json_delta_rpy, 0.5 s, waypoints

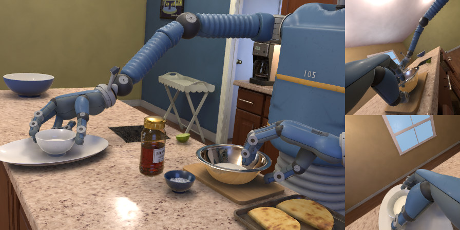R 1065 -198 978, 52 64 -56, 78 -63 0, 117, tips 26 -2 200, 42 143 200, 11 140 200, -19 65 101. L 627 258 982, 33 -55 -77, -40 66 -64, 48, tips 27 -38 198, 37 -112 200, 7 -112 199, -22 -113 193. Camera 1380 940 1352, -53 -81 -24, -84 53 7

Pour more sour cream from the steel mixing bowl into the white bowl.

{"right": {"position": {"x": 0.3, "y": 0.1, "z": 0.1}, "rotation": {"roll": 0.1, "pitch": -0.3, "yaw": -0.9}, "grip": 0.65, "thumb": {"thumb_x": 0.9, "thumb_y": 5.0, "thumb_z": -0.5}, "index": {"index_x": -0.9, "index_y": -5.8, "index_z": -0.1}, "middle": {"middle_x": 0.0, "middle_y": -3.7, "middle_z": -0.2}, "ring": {"ring_x": 0.0, "ring_y": 1.0, "ring_z": -7.3}}, "left": {"position": {"x": 0.0, "y": 0.1, "z": 0.2}, "rotation": {"roll": -0.4, "pitch": -0.8, "yaw": -0.1}, "grip": 0.25, "thumb": {"thumb_x": 0.0, "thumb_y": -4.0, "thumb_z": 0.0}, "index": {"index_x": 0.0, "index_y": 7.2, "index_z": 0.0}, "middle": {"middle_x": 0.0, "middle_y": 5.0, "middle_z": 0.0}, "ring": {"ring_x": 0.0, "ring_y": 4.0, "ring_z": 0.0}}}
